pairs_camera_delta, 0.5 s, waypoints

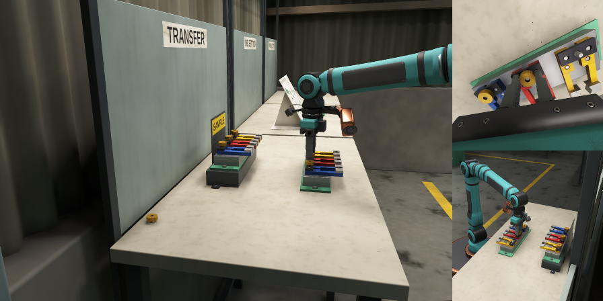R 283 8 1209, 2 96 26, 46 -25 85, 26. Base. Camera 406, -2 -96 -26

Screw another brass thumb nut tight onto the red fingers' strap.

position x=+0 y=-1 z=-1 rotation rx=-0.4 ry=-20.3 rz=-5.4 grip=+11 | base forward=+0 left=+0 turn_left=+0.0
